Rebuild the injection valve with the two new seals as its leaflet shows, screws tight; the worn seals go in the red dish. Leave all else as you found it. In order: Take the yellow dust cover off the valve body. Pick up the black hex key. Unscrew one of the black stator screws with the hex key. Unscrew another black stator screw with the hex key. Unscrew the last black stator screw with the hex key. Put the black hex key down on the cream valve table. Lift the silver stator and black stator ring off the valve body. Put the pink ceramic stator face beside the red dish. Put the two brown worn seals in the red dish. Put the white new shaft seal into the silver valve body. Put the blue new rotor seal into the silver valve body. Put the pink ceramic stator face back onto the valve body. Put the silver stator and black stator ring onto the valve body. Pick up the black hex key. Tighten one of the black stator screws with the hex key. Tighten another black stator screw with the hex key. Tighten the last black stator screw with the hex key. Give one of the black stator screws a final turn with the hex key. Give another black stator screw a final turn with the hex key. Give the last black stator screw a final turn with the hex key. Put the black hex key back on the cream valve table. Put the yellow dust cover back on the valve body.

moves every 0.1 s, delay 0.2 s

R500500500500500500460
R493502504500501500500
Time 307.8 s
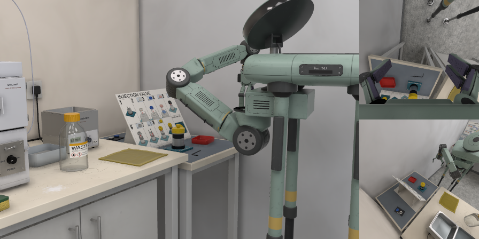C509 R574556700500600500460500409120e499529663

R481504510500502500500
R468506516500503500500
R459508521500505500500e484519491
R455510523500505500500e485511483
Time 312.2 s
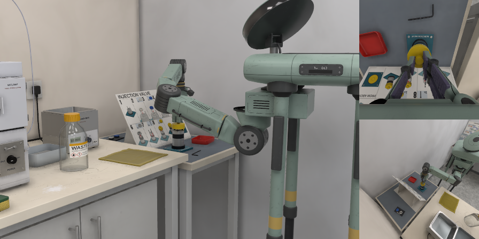C509 R498576746500600500441500419018e488544659

R510512541
R507526531
R505540522
R503547518
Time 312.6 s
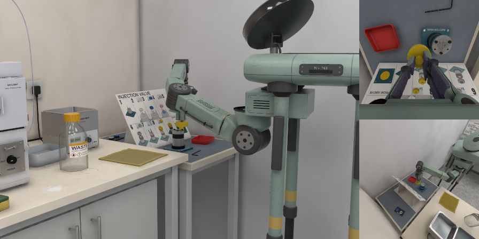C509 R503581764500600500441500419018e500546678

R504544516
R503536510
R501525504
R500515500
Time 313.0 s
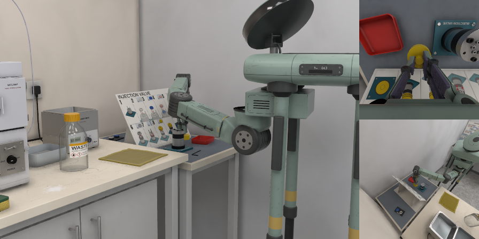C509 R505599771500600500441500419018e500555682

R500508500
R500503500
R500501500500500500518
hold
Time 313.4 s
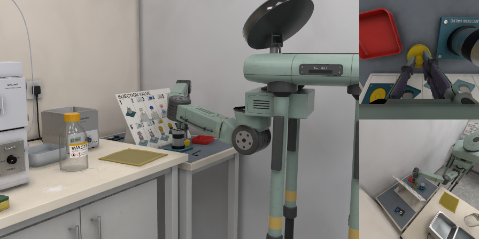C509 R505604771500600500441500419018e499557682

hold
hold
hold
hold
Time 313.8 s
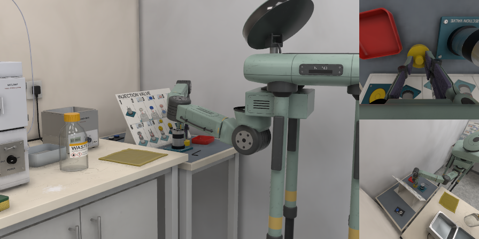C509 R505604771500600500441500419032e499557682

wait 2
R500489500
R500478499500496500500
R501473494500479500500
R502476490500461500482
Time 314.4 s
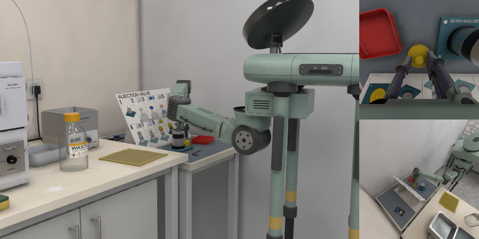C509 R505602771500600500441500419036e499556682

R502477488500451500500
R503477488499449500500
R503478488499450500500
R503480487500449500500
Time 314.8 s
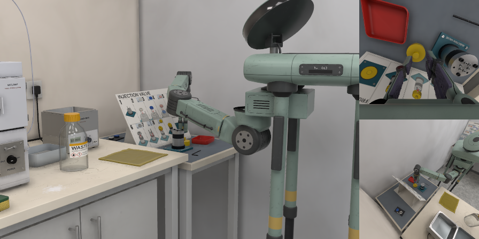C509 R505591767500600500486500401030e499550679

R504486483500449500500
R505494478500449500500
R505499476500450499500
R506500475500448499500
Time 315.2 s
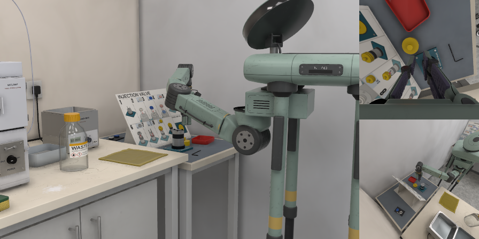C509 R507583761499600500557500418018e498543674

R507500474500448499500
R506500475500450500500
R505500475499449500500e491496478
R506500475499449499500e491500479
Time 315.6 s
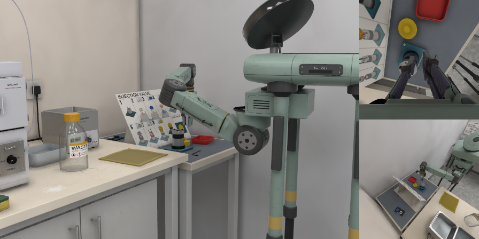C509 R510583749500600500599500488018e492537660

R506500475500449499500e490503480
R506500475500450500500e492500479
R506502476500449499500e491503481
R505506478499448499500e493502482
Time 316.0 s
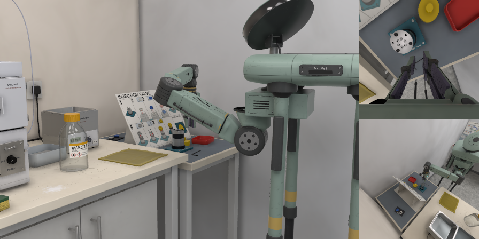C509 R512583738500600500581500559018e488537651

R503513484499450499500e492508488
R503520488500449500500e494507489
R503523490500449500500e493512492
R503523490499449500500e494509492
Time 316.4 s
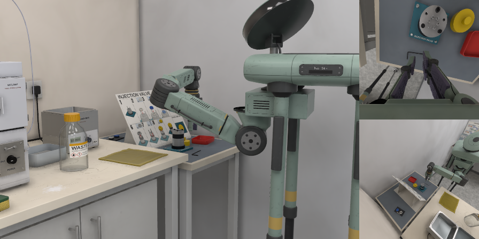C509 R514587730500600500518499598018e485539644

R502523490500450499500e497501490
R502523490500450500500e500494488
R502519491500457500500
R502515493500467500500
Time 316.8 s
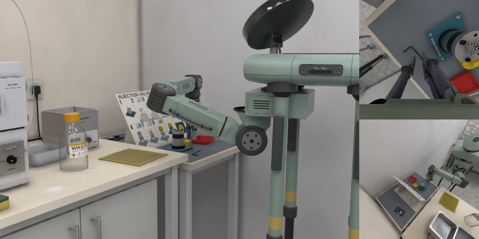C509 R515596726500600500454500589018e483541641

R501510496500479499500e507481494
R500505498500488499500e513471495
R500501499500495500500e511478497
hold
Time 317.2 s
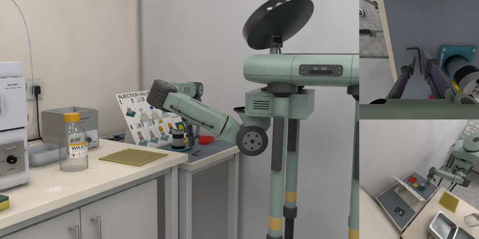C509 R516603723500600500416500554018e486532638

hold
hold
R500514500e500501501
R499526499e500501503
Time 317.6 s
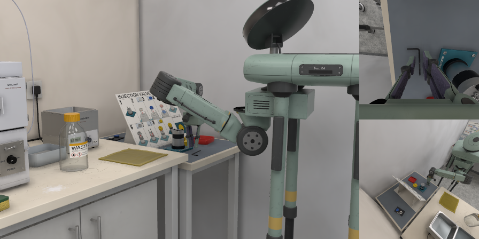C509 R516603723500600500414500552018e487530637

R499523499e500500503
R499513500e501499502
R500506500
R500505500500500500491
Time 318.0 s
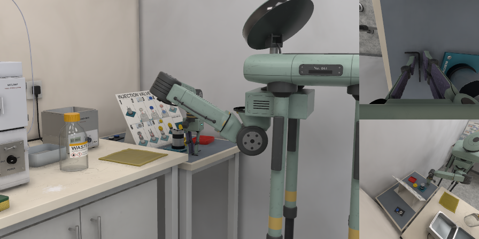C509 R515611722500600500414500552018e487531638

R500505500500500500491
R500505500500500500491
R498505500500500500486
hold
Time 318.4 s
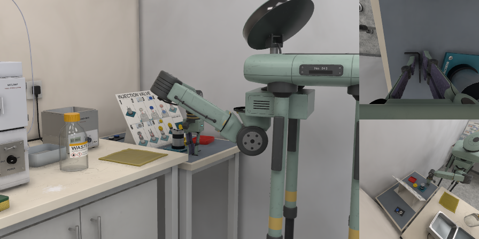C509 R516611722500600500415500552014e488530639

hold
hold
hold
hold
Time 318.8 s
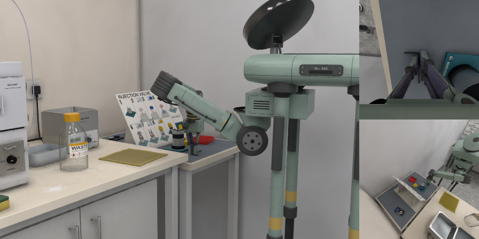C509 R516611722500600500415500552004e488530639

hold
R499494500e498502498
R499484500e497503496
R500471500e497502495
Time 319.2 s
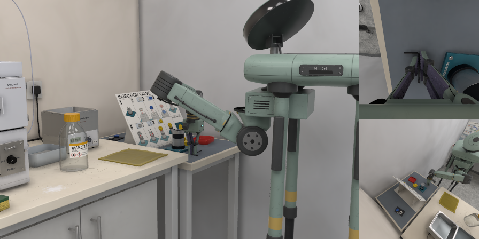C509 R516612722500600500415500552004e488530639

R500464500e499499495
R500462500e499501497
R500462500e500501499
R500462500e499502501
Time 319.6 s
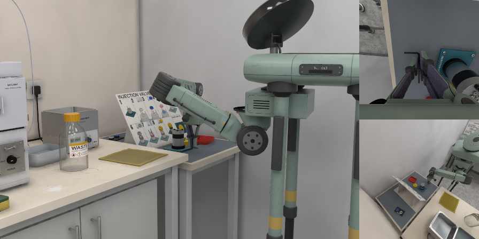C509 R515601722500600500414500552004e487531637

R501464500500503500500e500500502
R505479499500520500500e498505504
R508495498500539500500e494513506
R509505498499549500500e491520508
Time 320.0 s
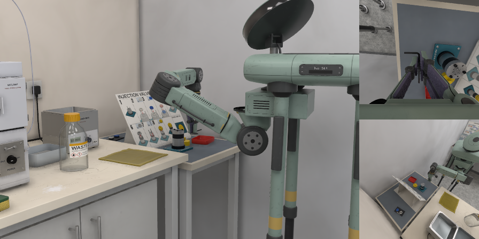C509 R515584722500600501415500553004e487531637

R509508498500551500500e491522509
R509509498500551500500e492523508
R508508498500550500500e495516506
R508508499500550500500e496513506
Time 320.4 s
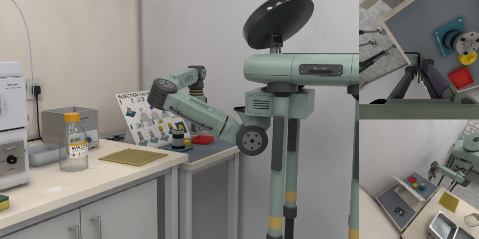C509 R519584721500600500465500594004e484539639

R508509498500550500500e495517507
R508509498500550500500
R507509499500549500500e499506503
R508508499500550500500e500503503
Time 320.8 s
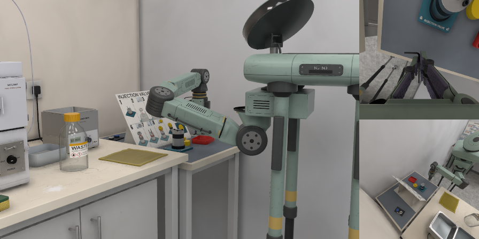C509 R523589720500600500547500588004e481548643

R508507498500549500500e498507502
R508509498500550500500e499503501
R507509498500550500500e499505502
R508508498500551500500e500502502
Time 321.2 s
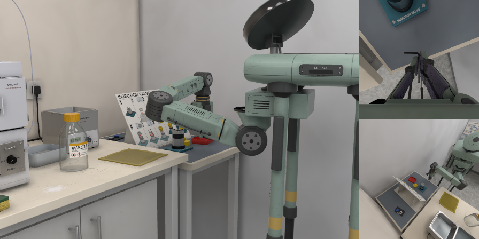C509 R526592720500600500591500542004e481550644

R508508498500549500500e500502502
R508508498500550500500e499508504
R508509499500551499500e498510504
R507509499500550500500e499506503
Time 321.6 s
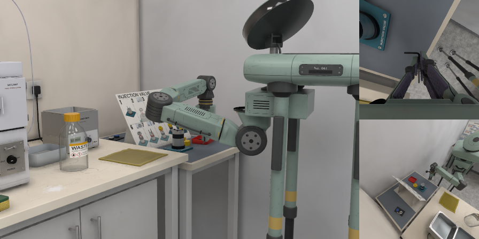C509 R529595719500600500595500470004e481550645

R507509498500549500500e501498501
R508509498500550500500e500504503
R508508498500551500500e498513505
R507509499500550500500e500504503
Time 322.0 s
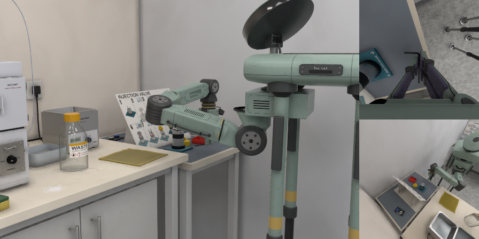C509 R533599718500600500549500413004e480553646

R506509499500549500500e500501501
R507509498500549500500e499509504
R507509498500550500500
R506509499500549500500e500508504
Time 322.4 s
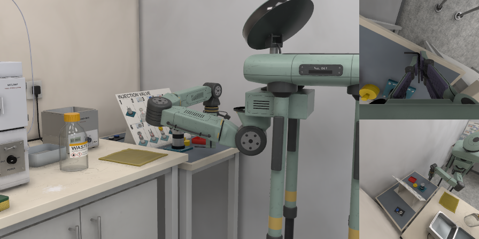C509 R536604717500600500467500406004e480557648

R505510499500546500500e501499501
R503511499500529500500
R501512500500512500500
R500510500
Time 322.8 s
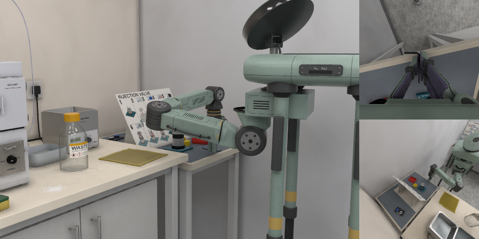C509 R538607717500600500418500443004e480559649

R500505500
R500502500
R500501500500500500510
R500501500500500500508
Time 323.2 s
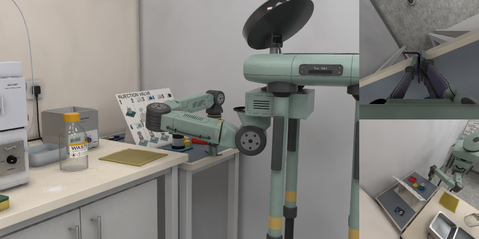C509 R539611717500600500412500452004e479561649

hold
hold
hold
hold
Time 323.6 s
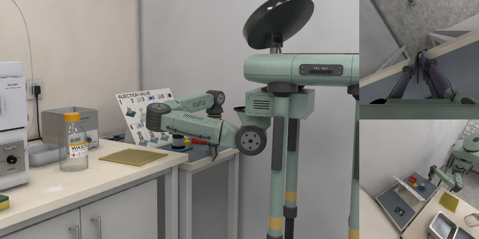C509 R539611717500600500412500452014e480561649

R499503499
R499504499500500500493
R499504500499500500493
R499504500499500500487
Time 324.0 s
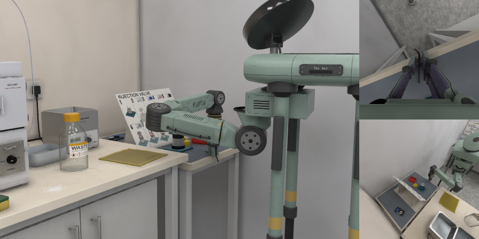C509 R539611717500600501412500452013e479561649

R500504500
hold
hold
hold
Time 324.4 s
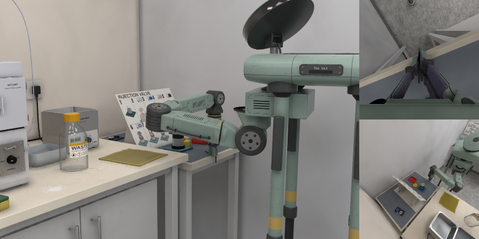C509 R539611717500600500412500452004e480561649

hold
hold
hold
R500492500
R500480500
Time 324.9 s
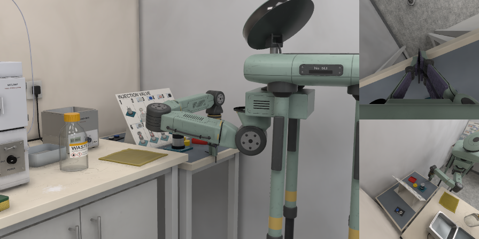C509 R539611717500600500412500452003e479561649

R500472500
R499472501
R494481510
R488491520
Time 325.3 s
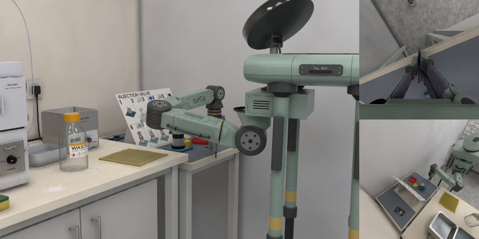C509 R539604717500600500412500452003e480557649

R485499525
R487504524499500500500
R490509517493500496500e507494514
R495511510486500492500e509492517
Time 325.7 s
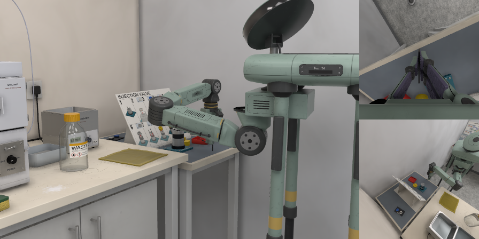C509 R535599724500600499412500452003e482555653

R496511507482500490500e512492522
R497511506482500490500e512498523
R498507504489499494500
R499503501497500498510
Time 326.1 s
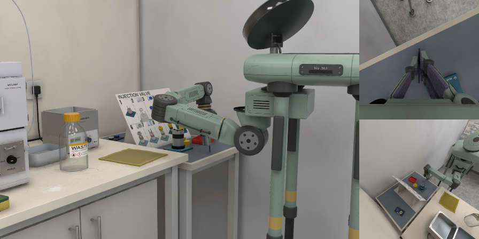C509 R531604730512597477412500452003e487553663

R500501499
hold
R501502500
R501503499
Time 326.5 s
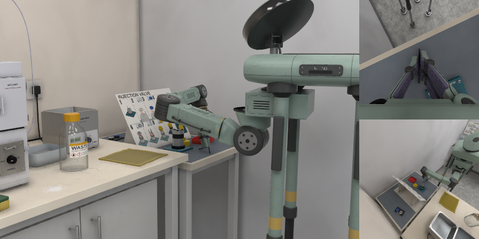C509 R531605730515595471412500452008e488554664

R500503499500500500492
hold
hold
R500500500500500500492
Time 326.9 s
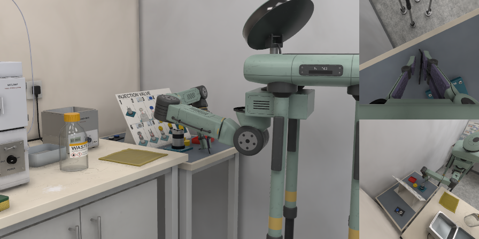C509 R531606730515595472412500452014e487554664

hold
hold
hold
hold
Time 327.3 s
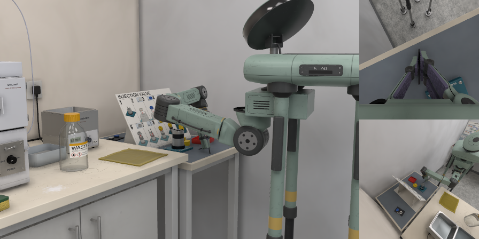C509 R531607730515595472412500452004e487554664

hold
hold
hold
R500488501516500509500
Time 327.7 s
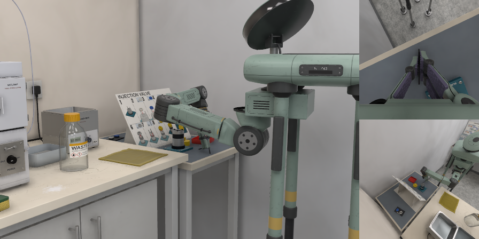C509 R531607730515595472412500452003e487554664

R498474503529497517500
R493460503522482515500
R487453504508466506500
R480456507500460500500e505484497
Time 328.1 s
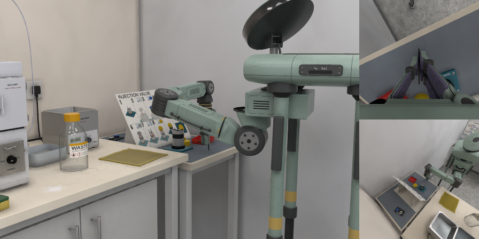C509 R530599731501600497415499448003e486548656

R474460508500459499500e504490499
R466467510500459500500
R458472512500458500500
R454481514500458500500
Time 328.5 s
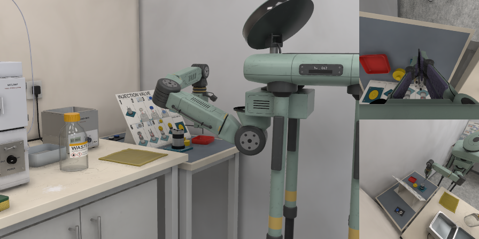C509 R521581734500600500459500409003e487538652

R453489514500459500500
R459492512500465501500e502503509
R467494510500472501500e500508511
R479499506500483501500
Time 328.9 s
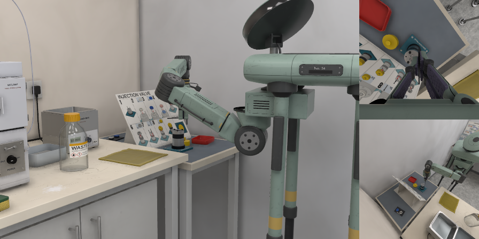C509 R501573740501600500519500402003e491533652

R489501504500491501500
R495501502500496501500
hold
hold
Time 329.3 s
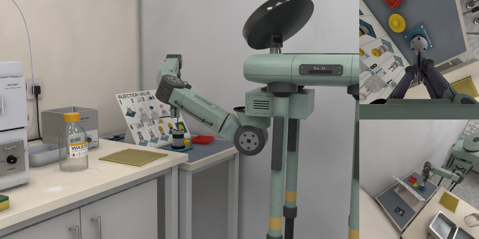C509 R494572742500600500541500409003e491535655

hold
R499502502500511500500
R498504506500524500500
R496507509500534499500
R495508510500541500500
